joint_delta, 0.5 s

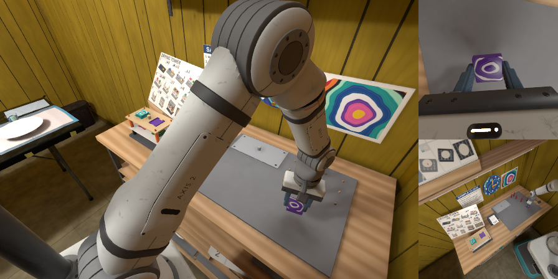R joints 8 35 112 0 33 -36, 548 -68 77, 0 0 -100, -48 88 0, 48. Torso joints 557. Camera 114 -206 660, 46 63 -63, 79 -61 -4

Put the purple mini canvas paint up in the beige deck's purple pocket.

R354449549502508507495
